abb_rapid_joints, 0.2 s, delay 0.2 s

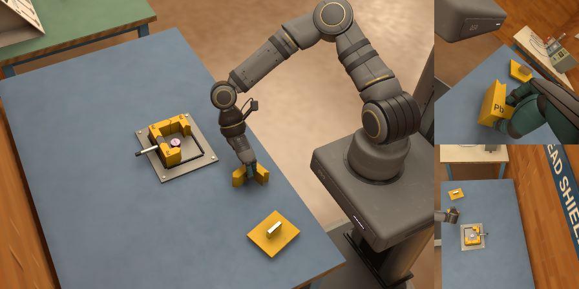R joints 94 61 63 108 -25 66 -102, 326 -157 32, -10 1 -99, 11 99 0, 18, tips 11 22 104, 17 49 106, 4 56 105. Torso joints 575. Base. Camera 745 511 1082, -28 -57 -77, -90 44 0
MoveAbsJ [94.1,61.3,63.3,108.2,-25.1,65.9,-101.6], vmax, fine, tool0;
g_MoveTo 18.1;
Set_thumb [11.0,21.9,104.2];
Set_index [17.4,49.4,106.4];
Set_middle [4.2,55.7,104.7];
Set_torso [575.2];
Set_base [0.0,0.0,0.0];

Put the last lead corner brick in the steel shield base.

MoveAbsJ [98.8,56.7,69.7,108.2,-20.6,69.1,-97.4], vmax, fine, tool0;
g_MoveTo 3.5;
Set_thumb [17.1,57.8,86.6];
Set_index [16.1,20.5,90.5];
Set_middle [4.2,43.1,99.6];
Set_base [0.0,0.2,0.0];
